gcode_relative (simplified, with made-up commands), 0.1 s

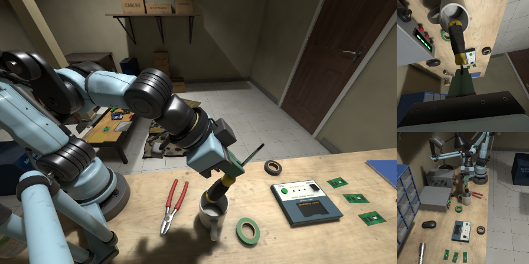R 240 -306 235, 48 -42 -77, 65 76 -1, 5. Camera 61 -380 477, 55 55 -63, 71 -71 0

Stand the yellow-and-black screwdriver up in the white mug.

G91 G1 X-1.0 Y0.4 Z-11.2 A-0.3 B-0.3 C0.0 S0.0
